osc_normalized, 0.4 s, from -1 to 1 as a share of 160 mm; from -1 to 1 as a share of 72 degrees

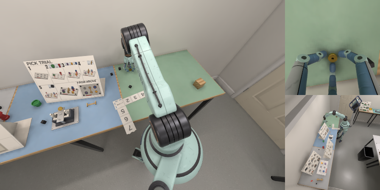R 433 -446 15, 0 1 -100, 100 0 0, 36, tips 0 -26 146, 22 13 146, -22 13 147. Base. Head -63 57. Camera 5 148 708, 25 -48 -84, -89 -46 0

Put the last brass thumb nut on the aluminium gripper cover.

[0.000, 0.001, -0.021, -0.002, -0.001, 0.000, 0.49, 0.000, 0.000, 0.000, 0.000, 0.000, 0.000, -0.001, -0.007, -0.001, 0.000, 0.000, 0.000, 0.000, 0.000]
